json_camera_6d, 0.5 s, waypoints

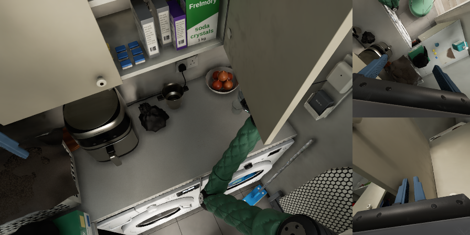R 239 -120 697, -42 -56 -72, 74 -67 8, 13. L -260 99 308, 7 51 86, -39 80 -45, 110. Camera 2088, -7 -51 -86
{"right": {"position": [0.239, -0.120, 0.697], "rotation": [0.526, 0.498, -0.689, 0.742, -0.665, 0.084], "gripper": 0.013}, "left": {"position": [-0.260, 0.099, 0.308], "rotation": [0.918, 0.301, -0.259, -0.390, 0.805, -0.447], "gripper": 0.110}}

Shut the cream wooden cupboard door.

{"right": {"position": [0.143, -0.115, 0.703], "rotation": [0.523, 0.494, -0.695, 0.739, -0.669, 0.081], "gripper": 0.013}, "left": {"position": [-0.261, 0.100, 0.308], "rotation": [0.918, 0.301, -0.259, -0.390, 0.806, -0.445], "gripper": 0.110}}
